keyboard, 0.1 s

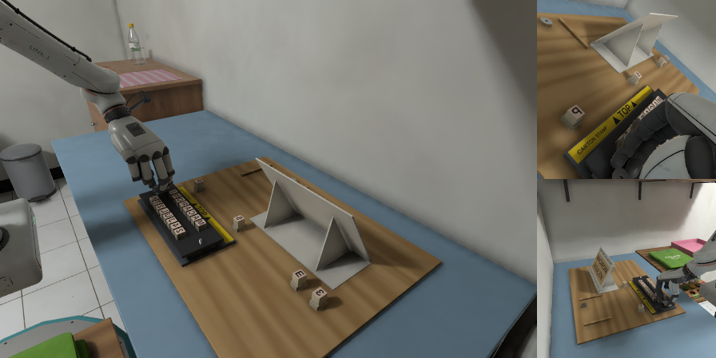R -307 454 765, 1 100 1, 79 0 -62, 20, tips 21 43 176, 34 84 178, 9 84 178, -14 57 92, -30 56 83. Base. Camera 511, 0 49 87, 100 0 0

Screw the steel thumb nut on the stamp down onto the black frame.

> e11 x16 index 0 -1 0 ring 0 0 -1 little 0 0 -1
